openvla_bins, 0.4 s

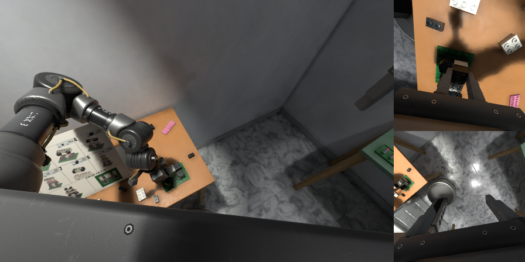R 381 -58 299, 0 55 84, 100 -6 4, 110. L -148 185 682, 15 47 87, -51 -72 47, 30. Camera 739, 0 -55 -83

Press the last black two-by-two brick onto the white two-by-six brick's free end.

128 128 128 128 128 128 255 127 133 134 128 128 128 1
